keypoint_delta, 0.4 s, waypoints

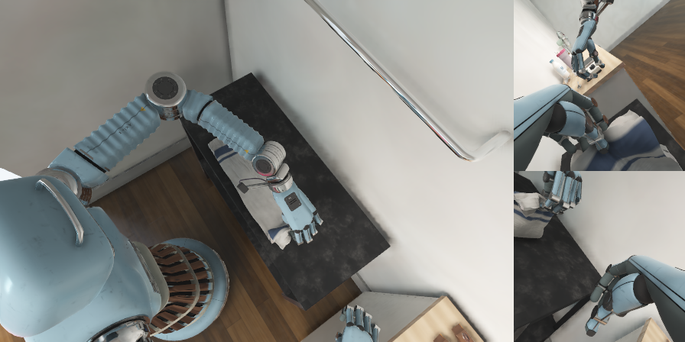R 227 863 -116, 0 100 0, 46 0 89, 32, tips 16 65 127, 25 113 127, 7 114 127, -11 114 122, -28 116 107. L 110 854 143, 0 100 0, -56 0 83, 0, tips 16 -79 123, 24 -95 128, 6 -95 127, -11 -90 122, -28 -93 106. Camera 1015, 0 94 35, 100 0 0

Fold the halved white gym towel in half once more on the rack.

R500500501503500503498500495t500500499i500500500m500500500r500500500l500500500 L467437554499501500499501499t502488495i498512496m500508497r500500500l500499500
